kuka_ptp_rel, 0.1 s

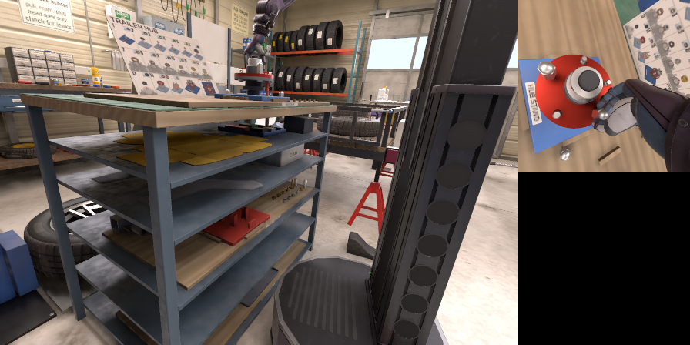R joints 79 51 -121 96 65 -39 38, 442 -225 981, -35 -14 -93, 86 35 -38, 19, tips 13 24 104, 20 55 105, 5 56 105, -8 34 55, -18 33 50. Torso joints 894. Base. Camera 131 707 891, 28 -91 -30, -95 -31 5

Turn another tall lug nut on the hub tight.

PTP_REL {A1 -1.82, A2 0.20, A3 2.53, A4 0.88, A5 -3.07, A6 -4.49, A7 12.78}
GRIP(1.0)
SET_thumb({thumb_x 0.1, thumb_y 1.9, thumb_z -0.7})
SET_index({index_x 0.0, index_y -1.2, index_z -0.2})
SET_middle({middle_x 0.0, middle_y -1.0, middle_z -0.4})
SET_little({little_x 0.9, little_y 0.0, little_z -1.0})
